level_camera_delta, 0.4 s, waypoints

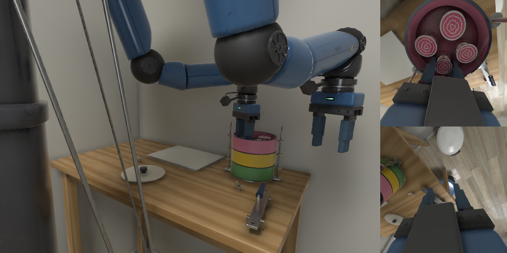R 335 135 524, 0 100 0, 51 0 -86, 50. L 187 183 752, 0 100 0, 31 0 -95, 40. Base. Camera 317, 0 19 98, 100 -2 0

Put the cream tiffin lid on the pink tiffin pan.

R500500500 L499498501500500500510 B500500500
